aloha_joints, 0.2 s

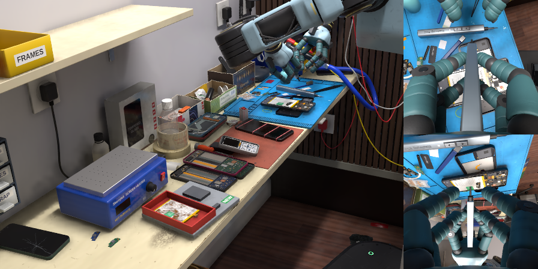R joints 48 60 -67 108 98 -56 -146, 428 -125 115, 0 64 -77, -100 1 0, 26, tips 19 -21 131, 19 21 131, -19 21 131, -19 -21 131. L joints 59 31 -81 98 -100 56 -120, 431 -41 102, -2 -57 -82, -100 1 1, 7, tips 19 13 131, 19 -10 131, -19 -5 130, -19 5 130. Torso joints 691. Base. Camera -528 1255 645, 66 -62 -42, -70 -71 -5
[1.028, 0.535, -1.408, 1.713, -1.749, 0.977, -2.100, 0.06, 0.019, 0.013, 0.131, 0.019, -0.010, 0.131, -0.019, -0.005, 0.130, -0.019, 0.005, 0.130, 0.830, 1.043, -1.175, 1.880, 1.716, -0.978, -2.551, 0.23, 0.019, -0.021, 0.131, 0.019, 0.021, 0.131, -0.019, 0.021, 0.131, -0.019, -0.021, 0.131, 0.691, 0.000, 0.000, 0.000]

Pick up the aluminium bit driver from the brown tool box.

[1.028, 0.535, -1.408, 1.713, -1.749, 0.978, -2.099, 0.00, 0.019, -0.003, 0.124, 0.019, 0.014, 0.118, -0.019, 0.015, 0.118, -0.019, -0.015, 0.118, 0.831, 1.047, -1.171, 1.878, 1.724, -0.983, -2.559, 0.23, 0.019, -0.021, 0.131, 0.019, 0.021, 0.131, -0.019, 0.021, 0.131, -0.019, -0.020, 0.131, 0.691, 0.000, 0.000, 0.000]
